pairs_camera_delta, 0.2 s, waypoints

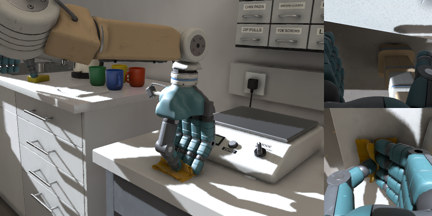R 44 120 728, -3 97 26, 70 -16 69, 0, tips 0 -16 180, 43 6 183, 14 6 183, -14 6 183, -43 6 183. L -581 -155 1252, -3 97 24, 84 16 -53, 156, tips 0 97 180, 43 -93 183, 14 -93 183, -14 -93 183, -43 -93 183. Camera 1172, 3 -97 -24

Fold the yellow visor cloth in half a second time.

R: position x=-1 y=-12 z=-7 rotation rx=+0.2 ry=+0.1 rz=+0.2 thumb thumb_x=+0 thumb_y=+19 thumb_z=-8 index index_x=+0 index_y=-8 index_z=-3 middle middle_x=+0 middle_y=-8 middle_z=-3 ring ring_x=+0 ring_y=-8 ring_z=-3 little little_x=+0 little_y=-8 little_z=-3 | L: position x=+0 y=+0 z=+0 rotation rx=+0.0 ry=+0.0 rz=-0.1
